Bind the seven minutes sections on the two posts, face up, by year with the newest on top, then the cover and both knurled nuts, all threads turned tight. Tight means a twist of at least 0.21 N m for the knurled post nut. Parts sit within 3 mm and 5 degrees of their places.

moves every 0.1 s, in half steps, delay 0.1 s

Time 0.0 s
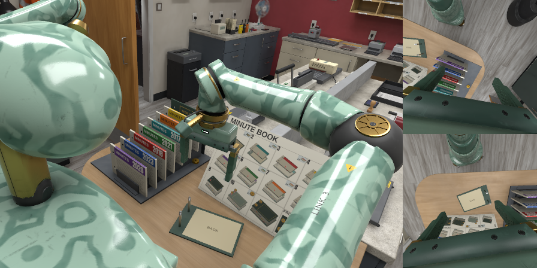C531 R511605380501600500413500549110e561549327 L418584436500600500412500548110e366555392

hold
B502503496
B506509484
L500500502 B511517469
R499500504 B517525455
L499502504 B522532444
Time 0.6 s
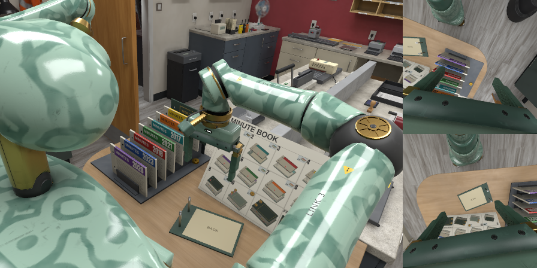C531 R514605382501600500416500554110e561549326 L424583443500600500416500554110e368555400

B525537436
B526538432
B526537433
B525536436
R502500499 B521531445
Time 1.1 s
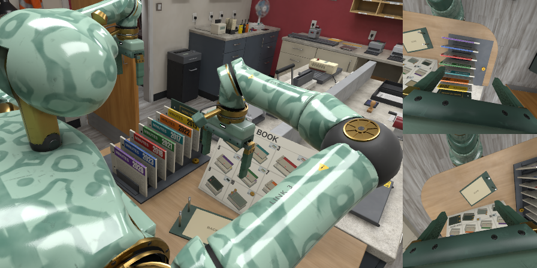C531 R524605387501600500431500572110e557549322 L451584468500600500430500572110e386555438

B516524458
B511516472
B505507488
hold
hold
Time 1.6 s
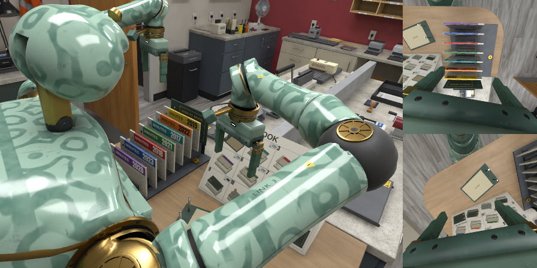C531 R530605389500600500439500579110e554549320 L466584477500600500439500579110e401555458

hold
hold
hold
hold
hold
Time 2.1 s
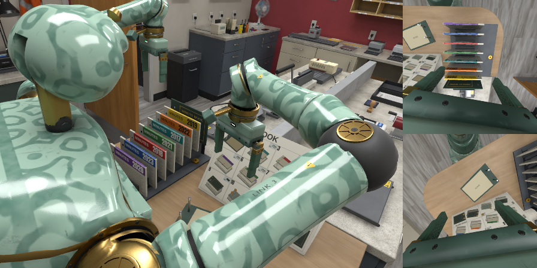C531 R529605389500600500439500579110e554549320 L465584477500600500439500579110e400555458

R499504498 L499504498
R500520500e501512502 L500520500e499510498
R501536502e501526502 L501536502e499522498
R500546500e504536502 L501546502e499534498
R500544500e507538502 L502544499e497536500
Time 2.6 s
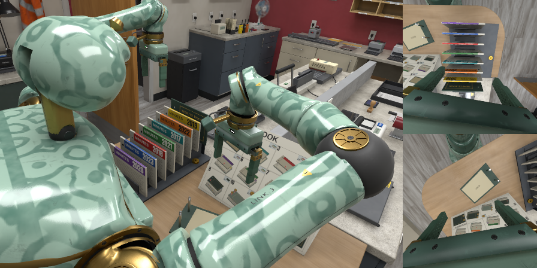C531 R530610389501600500439500579110e554551321 L465589477500600500439500579110e400558458

R499536498e506534501 L499534498e497532500
R498518497 L498518497
L498504497
hold
hold
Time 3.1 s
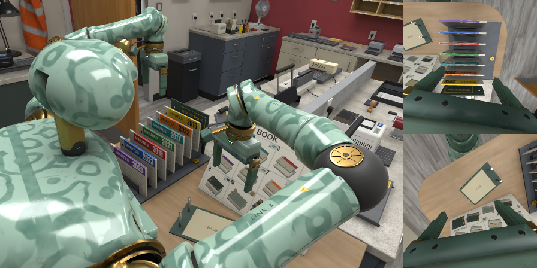C531 R529616389501600500439500579110e555558321 L465595477500600500439500579110e399564457

hold
L500500500
hold
L503496500502502499500
L511494502505508496500
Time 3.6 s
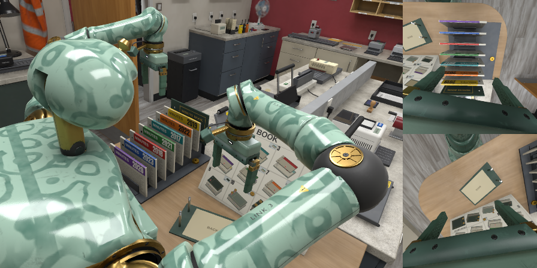C531 R529617389501600500439500579110e555558321 L465595477500600500439500579110e399564458

L520494503508512494500e503494498
L528492504511516492500e505492496
L535486506516522488500e509492498
L544480509521528484500e510494500
L553476510525534484500e512492499
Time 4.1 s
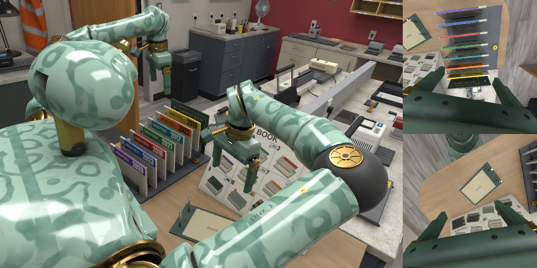C531 R529617389501600500439500579110e555558321 L472593479508599509451496587110e401563457

L564470512531540482500e514490499
L574462512537544480500e514490499
L583452510544550479500e516488498
L589440508552556479500e518488497
L597424502560564480500e518490497
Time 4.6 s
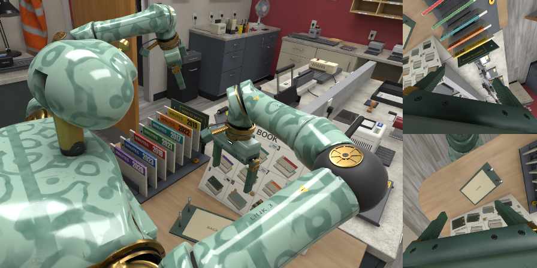C531 R529617389501600500439500579110e555558321 L491583482532589533486470595110e405560457

L602412493570568480500e520490497
L606398481580570480500e520490497
L607378469588568477500e519488496
L596364468582556466500e512488496
L577362472568542454500e502490496
